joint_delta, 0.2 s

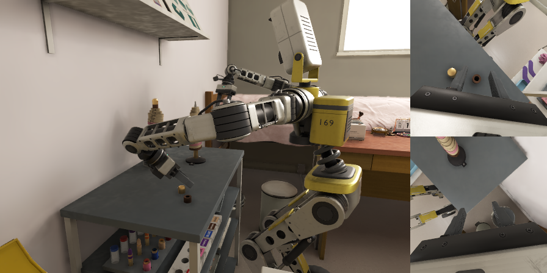R joints 101 40 -81 78 -72 92 -38, 521 -167 239, 6 33 -94, 98 -17 0, 60. L joints 84 92 -99 85 -53 103 -127, 259 447 73, -35 -62 -70, -87 49 0, 48. Torso joints 284. Base. Camera -234 1014 391, 58 -78 -23, -81 -59 0

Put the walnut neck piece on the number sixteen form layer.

L496501498495495500488500 B500500500
